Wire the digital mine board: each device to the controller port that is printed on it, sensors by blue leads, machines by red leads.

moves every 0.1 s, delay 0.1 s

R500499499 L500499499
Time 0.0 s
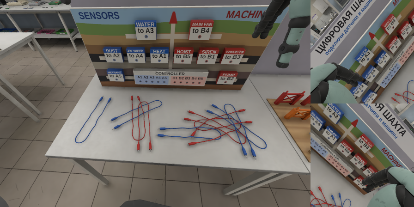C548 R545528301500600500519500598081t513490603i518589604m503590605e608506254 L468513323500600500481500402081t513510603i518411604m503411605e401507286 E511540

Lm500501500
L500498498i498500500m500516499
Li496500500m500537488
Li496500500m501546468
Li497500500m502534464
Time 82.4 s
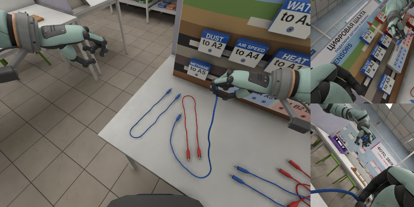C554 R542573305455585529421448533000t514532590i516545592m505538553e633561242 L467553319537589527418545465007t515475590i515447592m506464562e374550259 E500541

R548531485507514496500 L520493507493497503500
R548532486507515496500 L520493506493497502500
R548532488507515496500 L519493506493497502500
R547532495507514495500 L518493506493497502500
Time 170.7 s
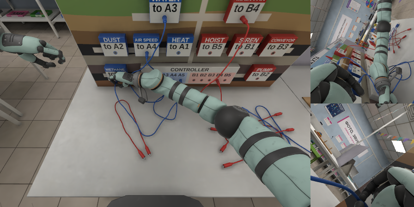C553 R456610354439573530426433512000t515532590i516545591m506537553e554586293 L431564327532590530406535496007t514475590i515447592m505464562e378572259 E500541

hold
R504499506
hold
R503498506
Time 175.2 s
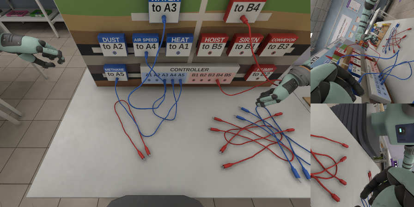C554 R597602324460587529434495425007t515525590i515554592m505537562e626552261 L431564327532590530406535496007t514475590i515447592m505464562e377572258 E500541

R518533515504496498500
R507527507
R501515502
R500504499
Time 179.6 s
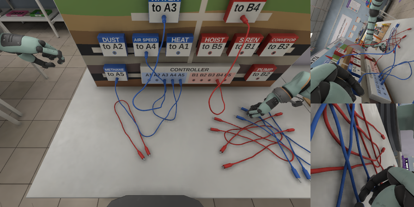C554 R603629329464587535430500428000t515530590i517545592m505537560e622565265 L431564327532590530406535496007t514475590i515447592m505464562e377572258 E500541

R499480498t502512493i502488492
R500470498m500500497
R500462499m500500497
R499463499
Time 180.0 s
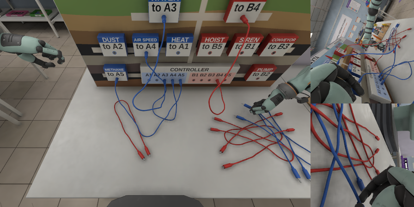C554 R604619329464587535430500428000t514530591i516545592m506537556e624559263 L431564327532590530406535496007t514475590i515447592m505464562e377572258 E500541

R499470498
R500483499m500501498
R500493499
hold
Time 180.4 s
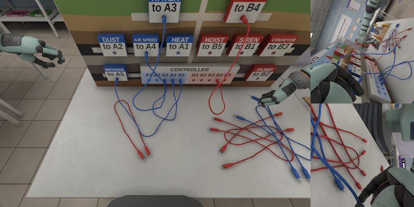C554 R604609329464587535430500428000t514530591i516545592m506537554e625555262 L431564327532590530406535496007t514475590i515447592m505464562e377572258 E500541

hold
R499512499
R499525499
R499531499
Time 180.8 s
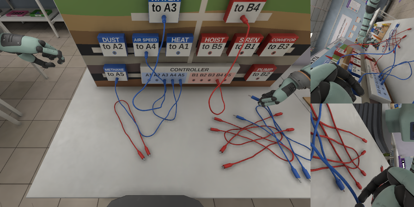C554 R604611329464587535430500428000t514530591i516545592m506538553e625556262 L431564327532590530406535496007t514475590i515447592m505464562e377572258 E500541

R500532499
R500527499
R499519498t502512493
R499509498t501506497i501495496m500500502
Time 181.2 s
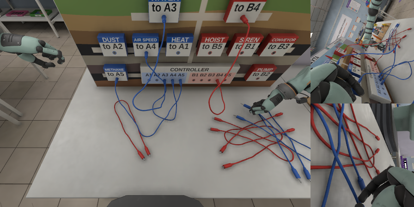C554 R603625329464587534430499428000t514530591i516545592m506538553e622563264 L431564327532590530406535496007t514475590i515447592m505464562e377572258 E500541

Rt500495500i499508499m500499506
Rt500487501i498517499m500500507
Rt500484500i498518500m500499506
Ri499511500m500500504
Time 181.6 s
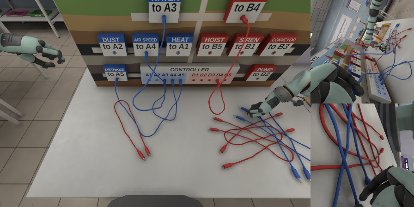C554 R603627329464587535430500428007t514526591i515553591m506537558e622565265 L431564327532590530406535496007t514475590i515447592m505464562e377572258 E500541

Rt500495499
hold
R500497499
R500490499
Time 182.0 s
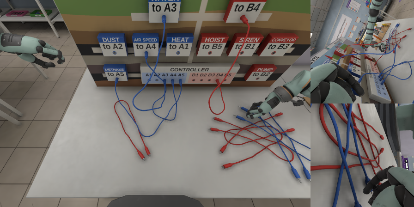C554 R603627329464587535430500428023t514515590i514564591m506537562e622565265 L431564327532590530406535496007t514475590i515447592m505464562e377572258 E500541

R499480499
R499470499
R500465498
R500476498
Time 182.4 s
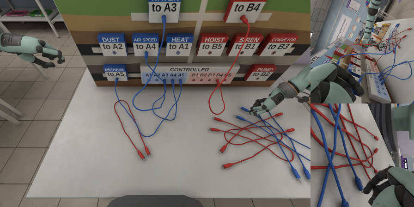C554 R603620329464587535430500428023t514515590i514564591m506537562e624560263 L431564327532590530406535496007t514475590i515447592m505464562e377572258 E500541

R499491499
hold
hold
R497514502t500502500i500497500
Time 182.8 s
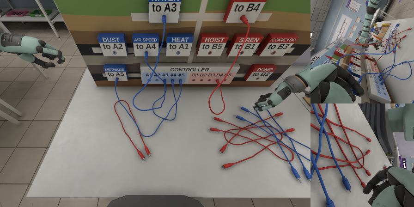C554 R603614329464587535430500428023t514515590i514564591m506537562e624557263 L431564327532590530406535496007t514475590i515447592m505464562e377572258 E500541

R495528506t500504500i500495500
R496528505i500495500
R498523503t500503500i500495500
R499518501t500503500i500496500
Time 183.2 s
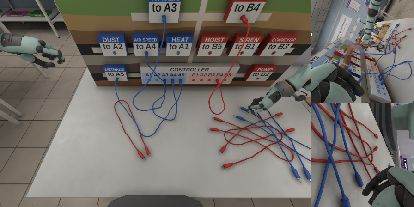C554 R602624331464587534430499428018t514518590i514560591m506537562e621563266 L431564327532590530406535496007t514475590i515447592m505464562e377572258 E500541

R499513499
R499507498t500503500i500499500
Rt500499500i500499500
Rt501502499i501496499m500500499
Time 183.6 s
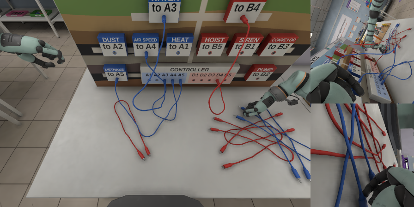C554 R602630332464586535430500428013t514521590i514556591m506537562e619567268 L431564327532590530406535496007t514475590i515447592m505464562e377572258 E500541

Rt501506498i501492498m500500497
Rt501508498i502491497
R500498499t501508498i501492498m500500497
R498492500t501506499m500500497
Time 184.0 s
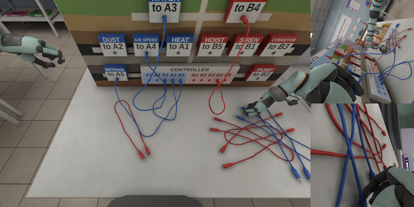C554 R602630332464587535430500428005t514526589i516549589m506537560e619567268 L431564327532590530406535496007t514475590i515447592m505464562e377572258 E500541

R495485502
R486483508500498500500t500502500i500498500m500500497
R478486513501496500500t500501500
R477496513500496500500m500500498
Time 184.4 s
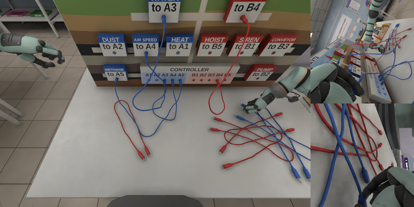C554 R599626334464587534431500427002t515528589i516548590m506537556e619565269 L431563327532590530406535496007t514475590i515447592m505464562e377572258 E500541

R481506511500497500500t500503499i500496499m500501498
R488510507
R494511502t500503499i500497499
R498506499t500501500i500499500m500499501
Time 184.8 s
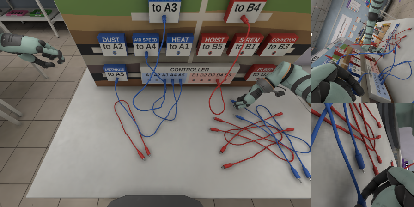C554 R591628339462587533434500424003t515527590i515548591m506538554e614567275 L431564327532590530406535496007t514475590i515447592m505464562e377572258 E500541

Rt500499500i500501500
Rt500498500i500502500
R500499499500499500500i500502499
Rt500497500i500503500
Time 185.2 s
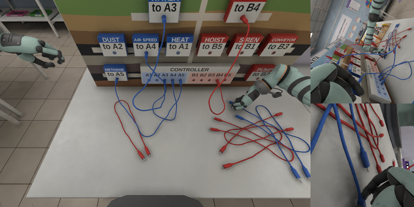C554 R590629339462587533434500425004t514526590i515549591m506537555e613568275 L431564327532590530406535496007t514475590i515447592m505464562e377572258 E500541

R499498498t500494500i499507500m500500501
Rt500496500i499507500m500500504
R500498498i499505500m500500505
Rm500500505
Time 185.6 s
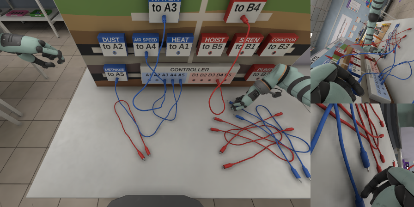C554 R590630339462587532435500424012t514521590i515555591m506537556e612568276 L431564327532590530406535496007t514475590i515447592m505464562e377572258 E500541

R500497499i500501501m499500504
R500489499i500501501
R501479498
R503469495m500500501
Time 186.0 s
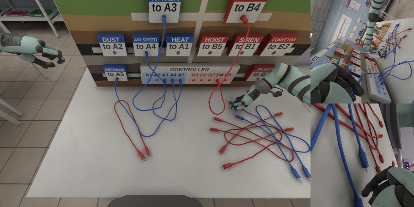C554 R591627339462587532435500424014t514521590i514558592m505537562e614566275 L431564327532590530406535496007t514475590i515447592m505464562e377572258 E500541

R506464492
R505476494
hold
hold
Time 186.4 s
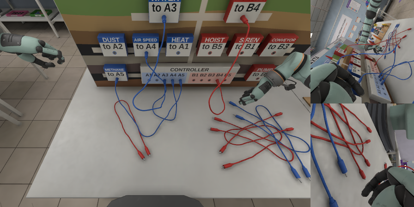C554 R592616337462587533435500424014t514521590i514558592m505536562e618561272 L431564327532590530406535496007t514475590i515447592m505464562e377572258 E500541

R499499499
hold
hold
hold
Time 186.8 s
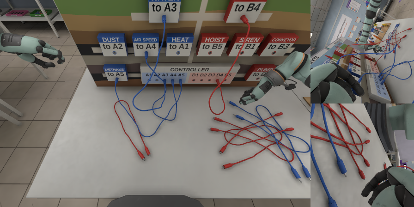C554 R592616337462587532435500424014t514521590i514558592m505536562e618561272 L431564327532590530406535496007t514475590i515447592m505464562e377572258 E500541

hold
R498481495498504503500t500504501i500495500 L499499495502500497500
R495463489495508507500 L497499489504500493500
R491454479491513512500t500501500i500499499 L494499483505500490500
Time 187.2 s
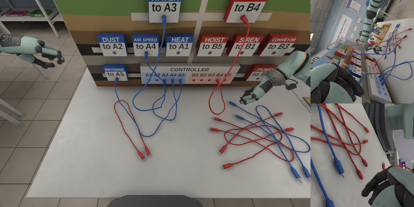C554 R592613336461586532433498426013t514522590i514557592m505536562e619559270 L431564326534589531407537497007t514475590i515447592m505464562e377573257 E500541

R488451472488518517500t500503498i500497498m500500499 L493500479507499488500
R487453470487521521500t500502500i500499500m501500500e522486461 L493500477507498486500
R487457469488521523500t500501499i500497499m500500499e520482456 L493500476507498485500
R488460469490521524500t500500501i500500501m500500501e516474454 L492501477507498485500
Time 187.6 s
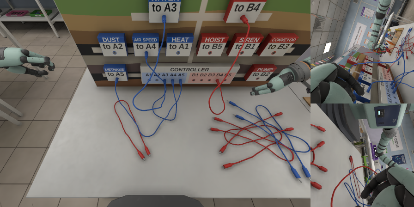C554 R586590324448580531419466452007t514526590i515553591m506536562e631550251 L428563317550576542417556500007t514475590i515447592m505464562e378589243 E500541

R487460469493521524500t500501500i500498500m499500500 L492501478506497485500
R486461468494521524500t501505498i501495498m500500498 L493501478505497486500
R486464469495521524500t501500500i500501500m500501500 L494501480505497487500
R488470475497519521500t500499501m500500501 L494500484504498489500
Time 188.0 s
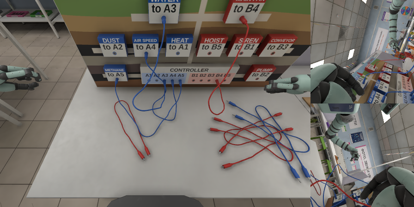C554 R580573312434562542427434482003t515528589i515550590m505536561e631528232 L425564308563559551431572502007t514475590i515447592m505464562e384602233 E500541

R491478481499515516500 L496500489502498492500
R496487490500508509500 L498500495
R500495496t500499500
hold
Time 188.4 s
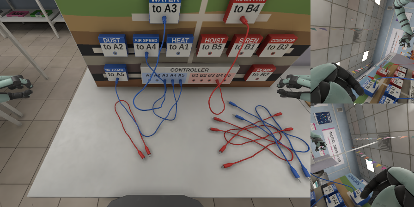C553 R577565306432551554438421497006t515526591i515554591m505536562e627518227 L424564305567551555438579502007t514475590i515447592m505464562e387606229 E500541

hold
hold
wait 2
L499499498
hold
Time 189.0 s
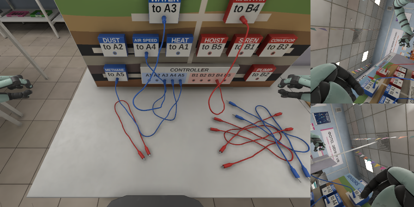C554 R577565306432550553439421496007t515526590i515554591m505536562e627518227 L424564304567551554438578502007t514475590i515447592m505464562e387606229 E500541

L500498499
hold
hold
B499497500
B498489500
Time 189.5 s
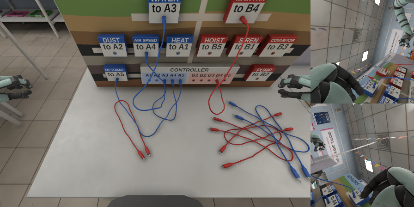C554 R577565306432550553439421496007t515526590i515554591m505536562e627518227 L424564304567551554438578502007t514475590i515447592m505464562e387606229 E500541

B496477500
L505497498 B493465500
B491455501
R505500497 B490448501
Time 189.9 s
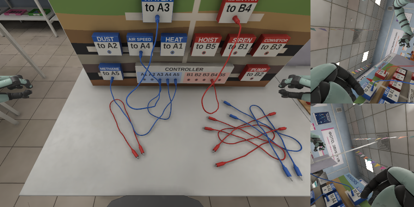C554 R578564305432551553438422496007t515526590i515554591m505536562e629518227 L425565304567551554438579502007t514475590i515447592m505464562e389606229 E500541

B488443500
B488440500
B488439500
B488442500
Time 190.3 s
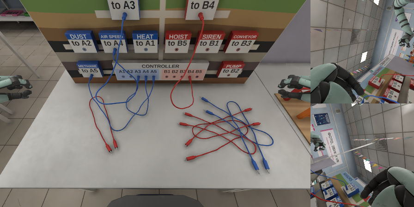C553 R577565305432550553438421496007t515526590i515554591m505536562e630518227 L424564304567551554438578502007t514475590i515447592m505464562e390606228 E500541

B489447501
B491453501
B493462500
B495474500
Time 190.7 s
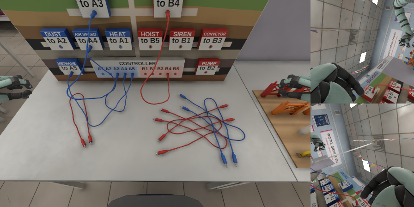C553 R577565306432550553439421496007t515526590i515554591m505536562e626518228 L424564304566551554438578502007t514475590i515447592m505464562e386606229 E500541

B497486500
hold
hold
hold
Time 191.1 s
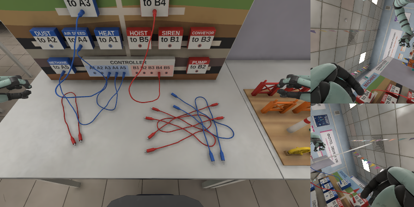C553 R576565306432550553439421496007t515526590i515554591m505536562e626518227 L423564304566551554438578502007t514475590i515447592m505464562e385606229 E500541

hold
hold
hold
hold
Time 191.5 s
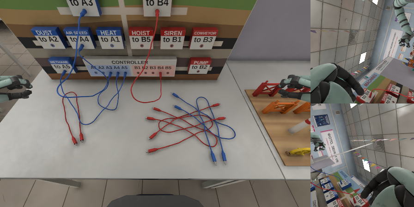C554 R577565305432550553439421496007t515526590i515554591m505536562e627518227 L424564304567551554438578502007t514475590i515447592m505464562e387606229 E500541

hold
L514503505500497503500
L531506512500493507500
L543509517499491511500
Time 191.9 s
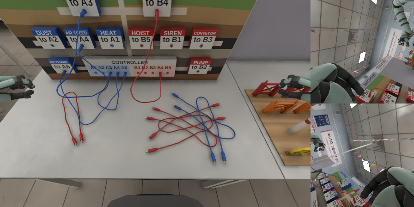C554 R577565305432550553438421496007t515526590i515554591m505536562e627518227 L427565305565552556436577501007t514475590i515447592m505464562e388606230 E500541

L550511519498489512500e507502519
L552512520498488513500e509501526
L552512521498488513500e510499534
L553512521497488512500e515497541
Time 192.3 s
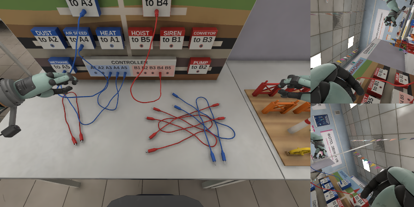C554 R577565305432550553439421496007t515526590i515554591m505536562e627518227 L447571315545564562424564488007t514475590i515447592m505464562e390607238 E500541

L553512521496488512500e524498547
L552513521496488512500e534498550
L553513521495488511500e543498550
L553513521495488511500e550496547
